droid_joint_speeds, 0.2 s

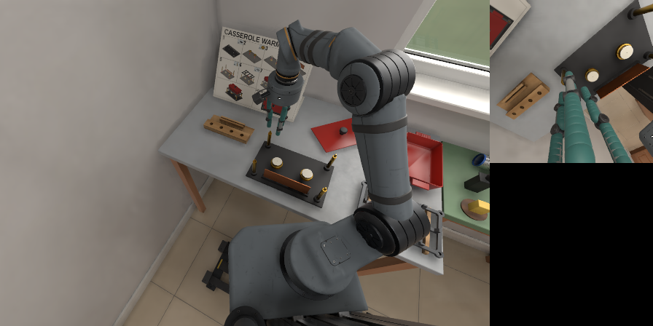R joints 71 -92 36 73 -24 83 25, 512 14 949, 0 0 -100, -45 -89 -1, 40. Torso joints 699. Base. Head -4 58. Camera 10 165 1518, 53 -4 -85, -7 -100 0

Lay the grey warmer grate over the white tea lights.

[0.57, -0.30, -0.30, 0.51, 0.09, -0.23, 0.30, 0.69, 0.000, 0.000, 0.000, 0.00, 0.00, 0.00]
